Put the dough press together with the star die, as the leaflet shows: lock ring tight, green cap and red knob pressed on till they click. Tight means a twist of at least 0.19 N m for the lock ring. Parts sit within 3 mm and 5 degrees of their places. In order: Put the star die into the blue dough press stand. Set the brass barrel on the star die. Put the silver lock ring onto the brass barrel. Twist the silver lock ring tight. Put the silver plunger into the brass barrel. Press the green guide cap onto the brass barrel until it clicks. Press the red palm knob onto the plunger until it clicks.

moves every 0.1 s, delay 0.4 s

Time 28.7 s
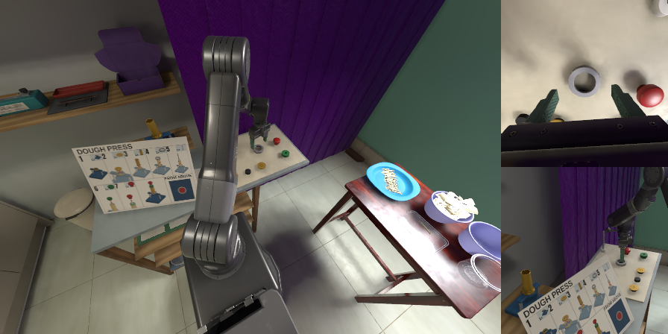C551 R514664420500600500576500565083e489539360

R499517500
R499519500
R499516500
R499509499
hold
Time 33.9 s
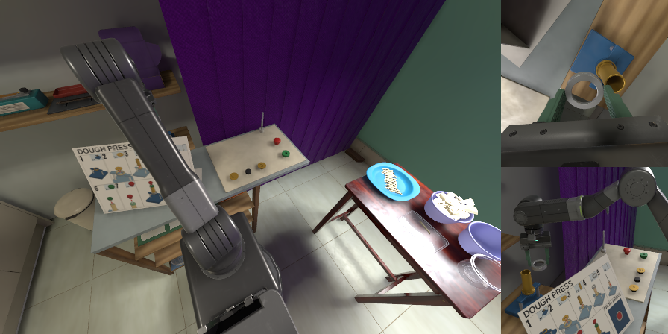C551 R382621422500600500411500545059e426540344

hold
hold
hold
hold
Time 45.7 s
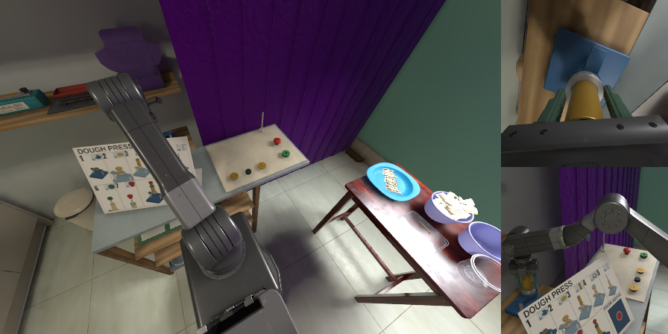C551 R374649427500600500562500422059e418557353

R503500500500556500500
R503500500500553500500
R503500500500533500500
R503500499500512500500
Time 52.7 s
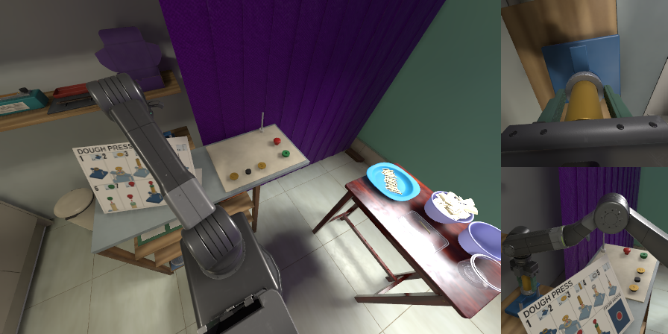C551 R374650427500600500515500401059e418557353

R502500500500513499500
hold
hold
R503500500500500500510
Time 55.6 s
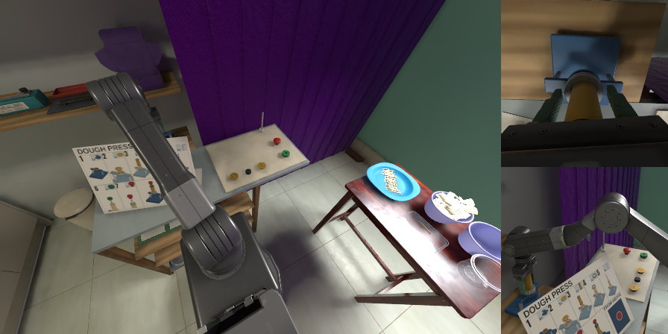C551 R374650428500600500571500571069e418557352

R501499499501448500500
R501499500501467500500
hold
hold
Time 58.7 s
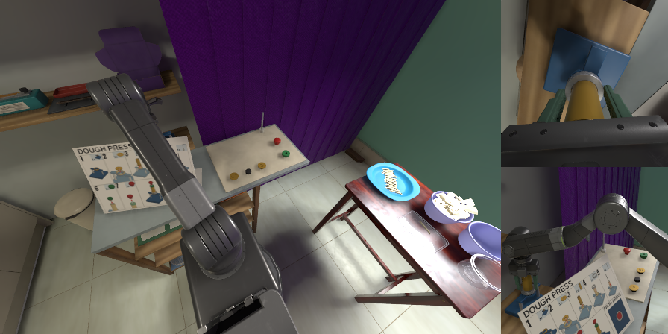C551 R374650427500600500561500421059e417557353

R503500500500529500500
R503500500500529500500
R503500500500529499500
R503500500500529499500
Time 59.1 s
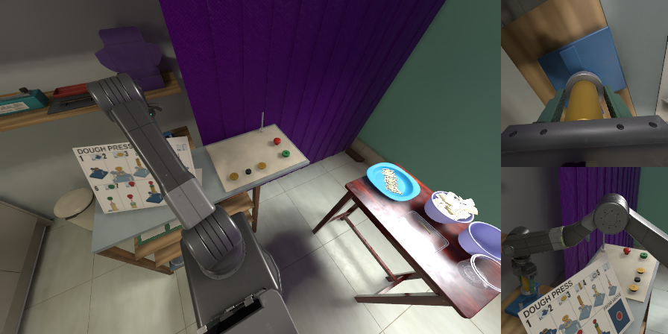C551 R374650427500600500501500400059e418557353

R503500500500529500500
R502500500501528500500
R501500501501518500500
hold
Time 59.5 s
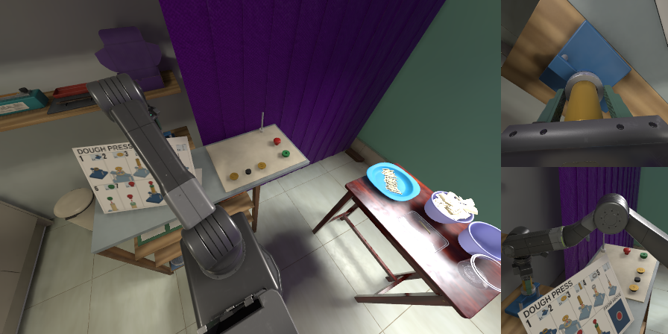C551 R374650427500600500461500408060e418557353

hold
hold
R502499500500502500518
R502498500
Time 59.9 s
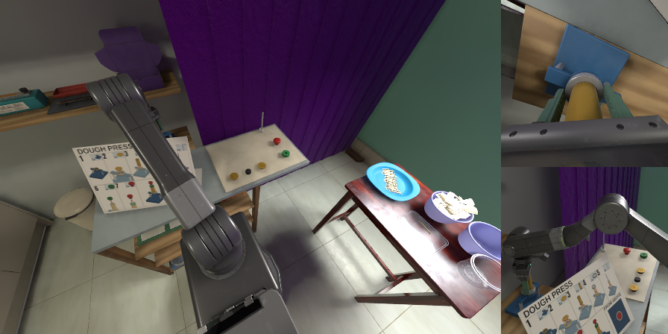C551 R374650427500600500439500421060e417557353

hold
hold
hold
hold
hold
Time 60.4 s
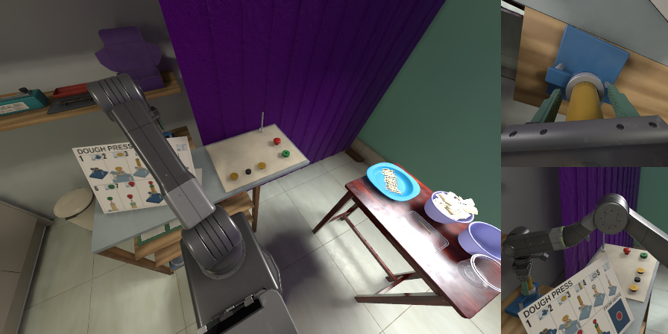C551 R374650427500600500438500421078e418557353

R508485495500498500500
R516471491500495500500
R524466487501489501500
R528472484500484500496
R530476483500482500500
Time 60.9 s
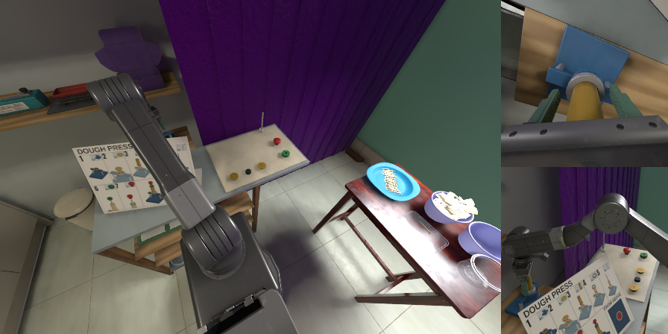C551 R376648427501600500439500421078e419555351

R531478483500482500492
R533479482500482500500
R534481481499481499492
R535484481499481499500
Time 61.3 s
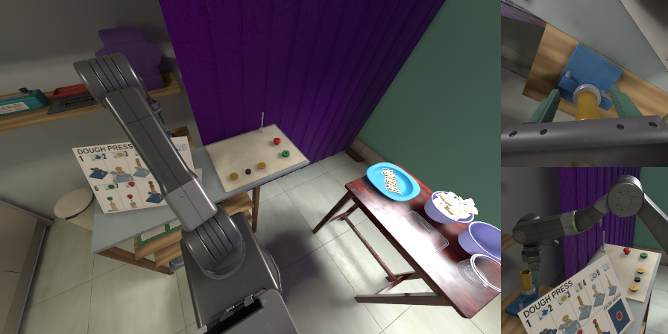C551 R386636421500600501456500410078e427541345

R536486481500482500496
R537488481500482500500
R538490482500482500496
R539494485500482500500
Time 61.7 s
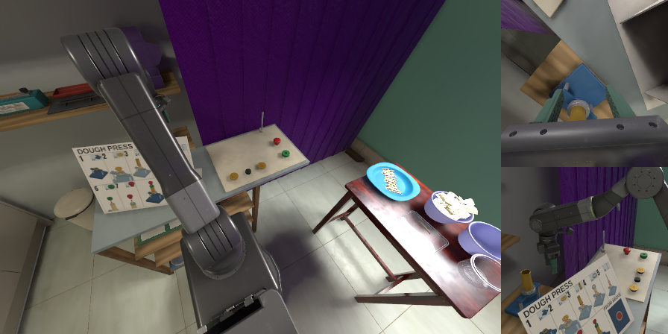C551 R399629414500600500480500402066e434532339

R540496488500481500497
R541498493500481499500
R542499497500482499496
R542500502500482499500
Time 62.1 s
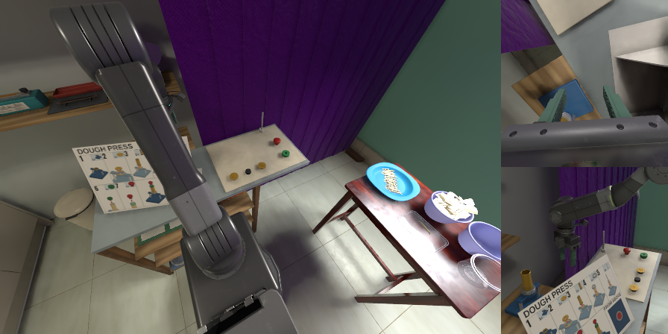C551 R417624406499600501510501401058e447520330

R543501506500482499496
R543502511500482498500
R543503514501481498496
R543504517502481498500
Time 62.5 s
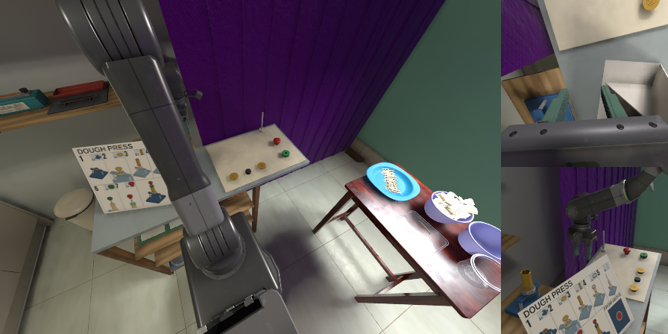C551 R432624405500600501534501406051e453517328

R543504519502482497496
R542504522502482496500
R541504524503481497497
R541505525504481497500
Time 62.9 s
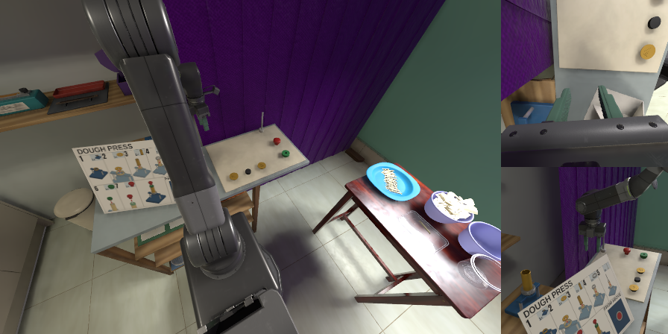C551 R453625411501600502562501421043e461518332

R540504526505482497500
R538504527505482497500
R537504528505482497500
R536504529505481498500
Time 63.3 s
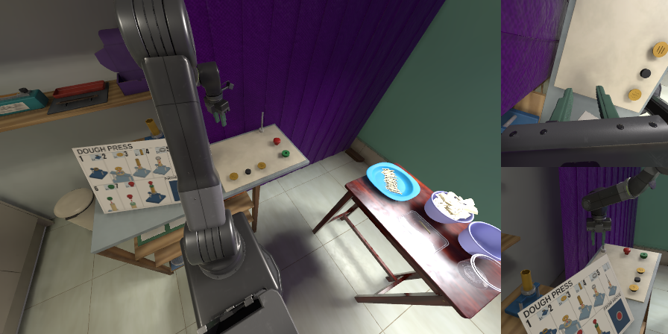C551 R471628422505600507581500442036e467521339

R534503529505481498500
R532503528505482498500
R531503528505482499500
R530504527505482499500
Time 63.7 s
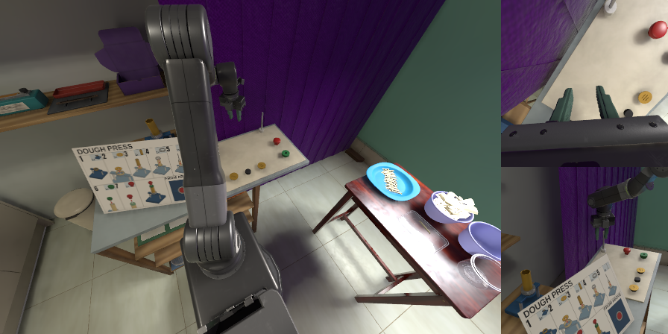C551 R487630434505599515594501466036e473525346

R528504526505482499500
R527503525504481500500
R526503523504481500500
R526504521503482500500
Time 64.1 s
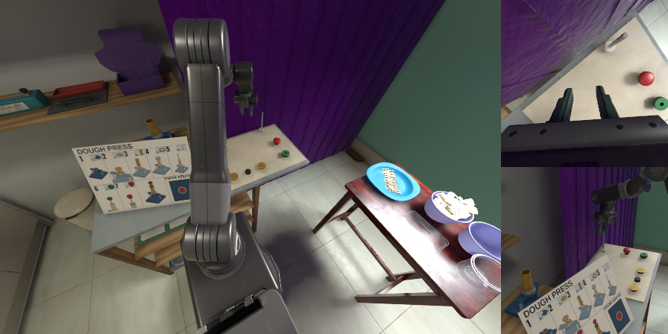C551 R501632447501597522600500493036e481531354

R524503519503482500500
R521503516502484500500
R517503511502487500500
R510501505501493500500
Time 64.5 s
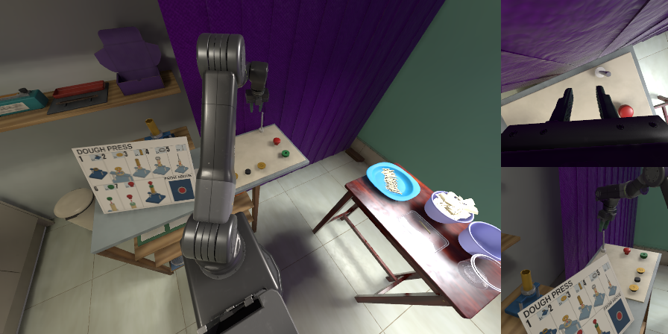C551 R512634458494596527598500521036e488539361

hold
hold
hold
hold
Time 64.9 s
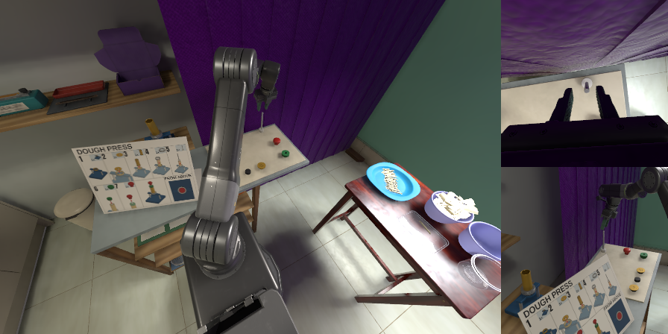C551 R520635463489596527592500539036e494546366

hold
R499499498
R498499498
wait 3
R500513499
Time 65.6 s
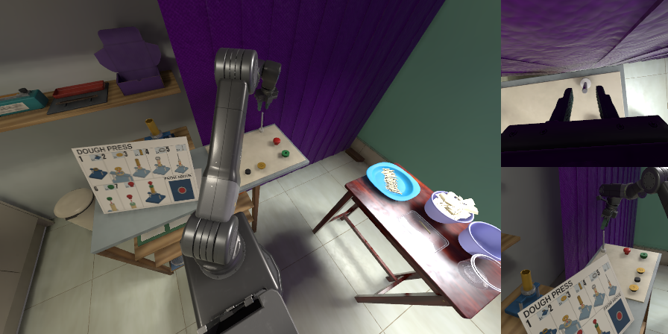C551 R520635463489596527592500539036e494546366

R499526500
R499531501
R499526500
R500515499
R500504499
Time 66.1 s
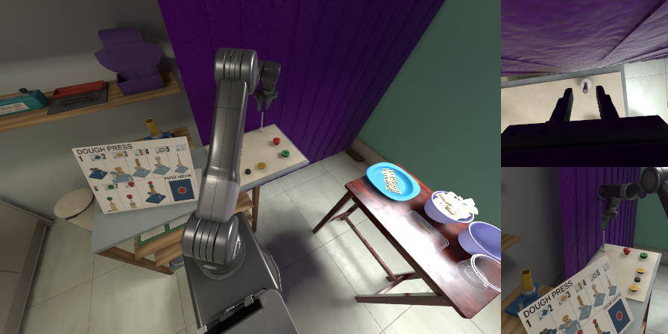C551 R519637463489596527592500539036e494547367

hold
R499499499500500500464
hold
hold
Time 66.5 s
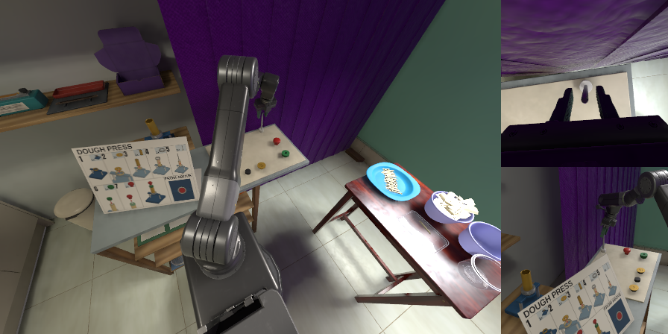C551 R519648464489596527592500539036e494551370

hold
hold
hold
hold
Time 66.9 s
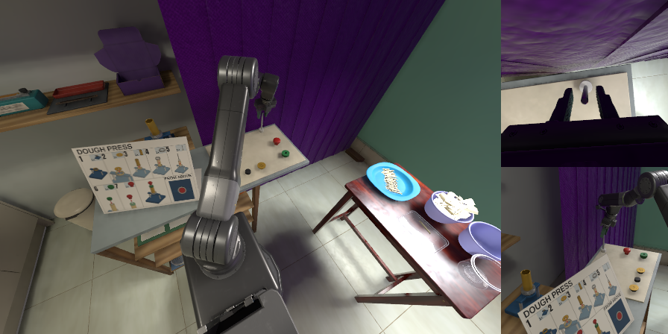C551 R519649464489596527592500539034e494552370

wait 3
R492484494
R482469488
R471461482
R464465479
R460468477
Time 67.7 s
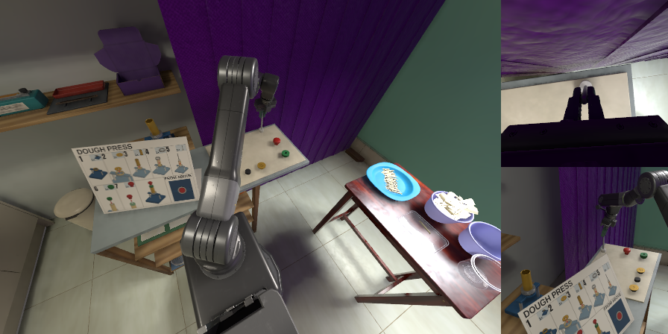C551 R519648464489596527592500539009e494550369

R458472475
R456475474
R455478474
R454481473
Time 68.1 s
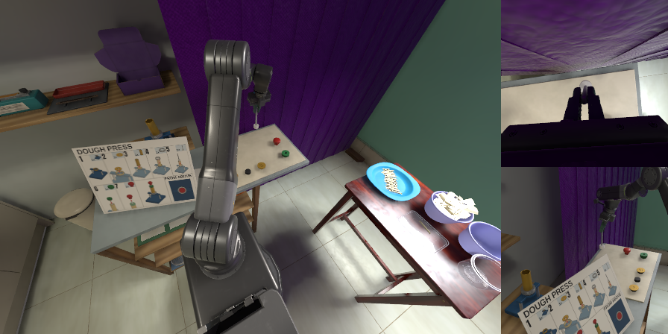C551 R508635458489596527592500539009e488539361

R454484472
R453484473
R453484473
R452485473
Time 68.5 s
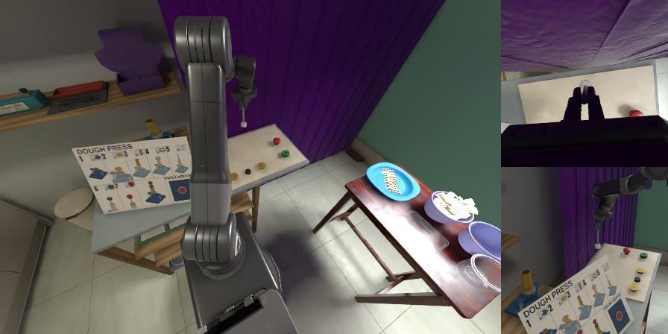C551 R487623446489596527592500539009e477525346

R452485473
R453485474
R453485474
R452485475
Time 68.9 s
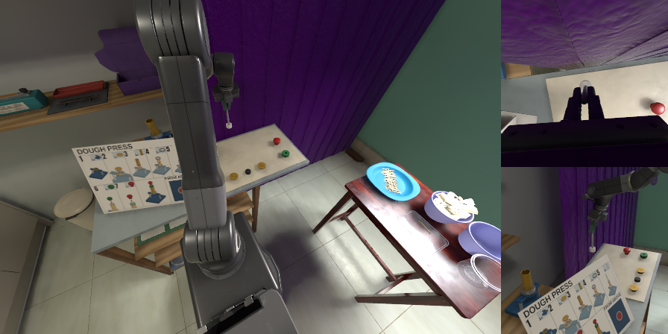C551 R467617434489596527592500539009e469518334

R451485476
R451486479
R450486482
R449486487
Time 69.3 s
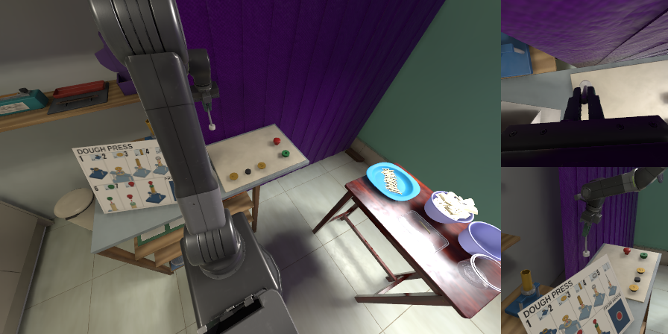C551 R449612425489596527592499539009e464514326

R447486492
R447487500
R448488506
R449489512
